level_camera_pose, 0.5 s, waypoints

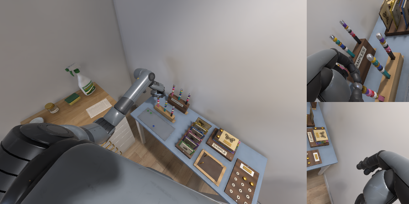R 708 198 -139, 1 96 -28, 13 28 95, 96, tips 17 -13 122, 29 106 123, 6 107 125, -18 107 121. L 35 590 494, -1 100 1, -99 -1 -13, 1, tips 16 -33 107, 25 -56 109, 6 -44 66, -13 -42 58. Base. Head 22 53. Camera 1559, 0 80 60, 100 0 0
R677549215501596472513528595096t500500500i500500500m500500500r500500500 L509647373499600501401499487001t500500500i500500500m500500500r500500500 B500500500 E500500

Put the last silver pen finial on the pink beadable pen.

R677549215502596473513527595096 L510650374499600501401499487001t501497499i499504498r500501501
